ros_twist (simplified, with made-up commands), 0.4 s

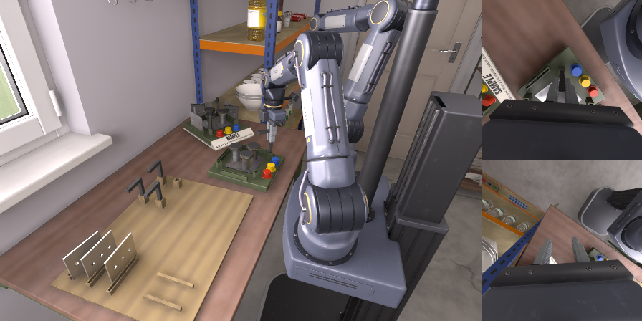R 191 -484 1113, 0 0 -100, -58 82 0, 40. L 295 -224 976, -1 -1 -100, -64 77 0, 11. Base. Camera 112 713 1482, 26 -80 -54, -95 -31 2

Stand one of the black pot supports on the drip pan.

right_twist: {linear: {x: 0.000, y: 0.000, z: 0.000}, angular: {x: 0.00, y: 0.00, z: 0.00}}
right_gripper: {position: 0.040}
left_twist: {linear: {x: 0.001, y: -0.001, z: -0.021}, angular: {x: 0.00, y: 0.00, z: 0.00}}
left_gripper: {position: 0.000}
cmd_vel: {linear: {x: 0.000, y: 0.000}, angular: {z: 0.000}}
